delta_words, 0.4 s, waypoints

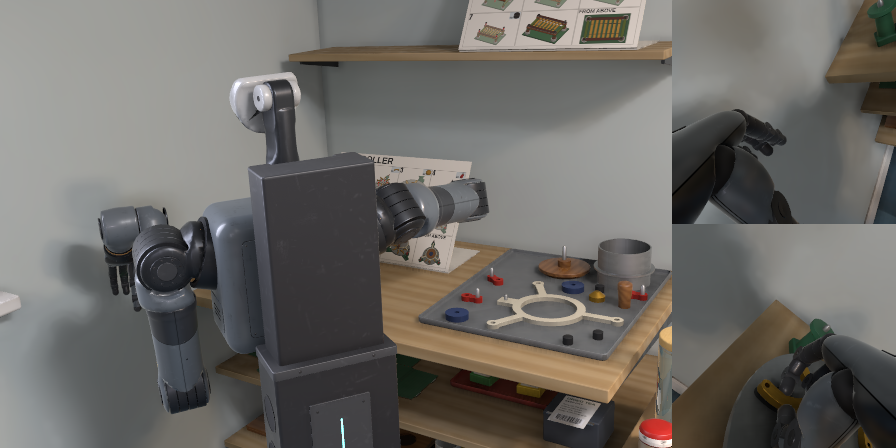R -178 680 1835, -1 100 -2, -83 0 56, 0, tips 17 37 107, 25 60 108, 6 45 64, -14 43 56. L -488 622 1628, 0 100 0, 35 0 -94, 96, tips 17 13 122, 29 -106 123, 6 -107 125, -18 -107 121. Base. Camera 1530, -2 29 96, 100 7 0

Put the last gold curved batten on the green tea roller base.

R right 1 down 2 away 1 tipaway 0 open 1t502505498i500494497m500500500r500500500 L right 0 B500500500
